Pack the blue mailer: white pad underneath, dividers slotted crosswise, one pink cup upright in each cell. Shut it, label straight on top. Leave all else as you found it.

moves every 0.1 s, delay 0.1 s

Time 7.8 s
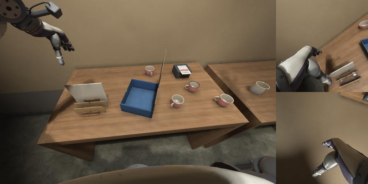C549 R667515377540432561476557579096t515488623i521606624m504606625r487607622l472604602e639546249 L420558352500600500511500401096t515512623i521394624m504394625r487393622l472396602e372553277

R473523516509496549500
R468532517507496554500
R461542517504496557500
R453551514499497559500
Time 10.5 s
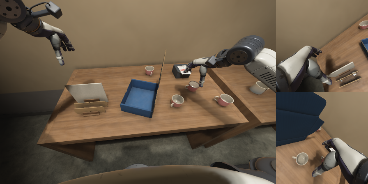C549 R571590352500600500463500593096t515488623i521606624m504606625r487607622l472604602e633565270 L420558352500600500511500401096t515512623i522395624m505394625r487418621l473408608e372553277

Lr503542450l507555459
Lr502516460l502527455
Ll500503473
Lr500500494l501500493
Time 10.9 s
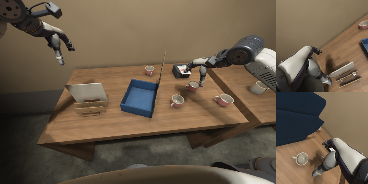C549 R571590352500600500463500593096t515488623i521606624m504606625r487607622l472604602e633565270 L420558352500600500511500401096t515512623i523394624m506394625r490460569l478461563e372553277

Lt500496501i500506501m500505500r500500497l501500496
L503504500500503500500t500488501i500515501m500512500
L508508500500508500500t500488501i501514501m500512500r500500499
L516517499500516500500t500487500i501511500m500512500
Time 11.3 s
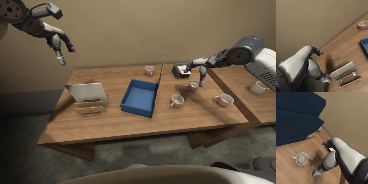C549 R571590352500600500463500593096t515488623i521606624m504606625r487607622l472604602e633565270 L421560352500600500506500400081t515502624i523408626m506405625r490460566l479461560e372554277

L523525499500523500500t500488500i500511500m500512500
L529532499500530500500t500487500i500511500m500512500
L532535499500533500500t500487500i500511500m500512500
L533537499500534499500t500497500i500501500m500501500
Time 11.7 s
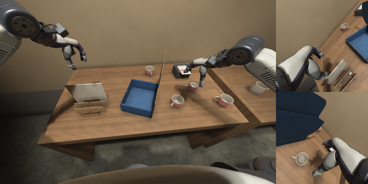C549 R571590352500600500463500593096t515488623i521606624m504606625r487607622l472604602e633565270 L432571352499600500468500405051t515486624i524422626m506420625r490460566l479461560e372560277

L534537499500535499500t501487499i499506499m500506499r500499498l500499498
L534537499500535499500t500497500i500503500m500505500r500499500l500499500
L534537499500535500500t499498500i500503500m500505500r500500501l500500501
L533537499500534500500t500493499i500505500m500504500r500500501l501500500
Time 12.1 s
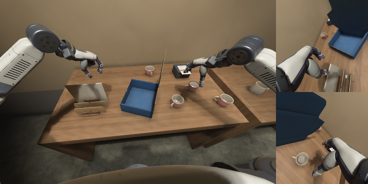C549 R571590352500600500463500593096t515488623i521606624m504606625r487607622l472604602e633565270 L446587351500600500427500432040t515480624i524426626m506425625r490460566l479461559e376569280

L534536499500534500500t500501500i500500499m500501500l500501500
L534537499500535500500i500499500e524517520
L534537499500535500500m500499500e527515521
L534537499500535500500
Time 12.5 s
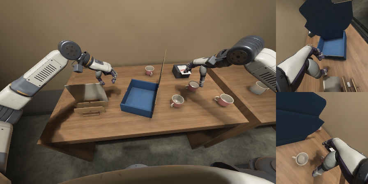C549 R571590352500600500463500593096t515488623i521606624m504606625r487607622l472604602e633565270 L460602351500600499403500474039t515480624i524426625m506426625r490460566l478461559e386576288

L534536499500535500500
R500501500 L531535499500532499500
L527533499501527499500
L517528500501518500500
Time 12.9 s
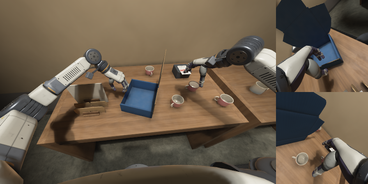C549 R571590352500600500463500593096t515488623i521606624m504606625r487607622l472604602e633565270 L472616351500600499402500518040t515481624i524426625m506426625r490460566l478461560e400583297

L507523500
L500513500500502500500
hold
L500500500
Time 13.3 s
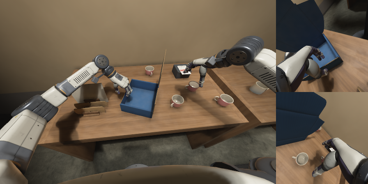C549 R571590352500600500463500593096t515488623i521606624m504606625r487607622l472604602e633565270 L474622351500600499403500526040t515481624i524426625m506426625r490460566l478461560e403585298

hold
hold
L499506500
L499512500
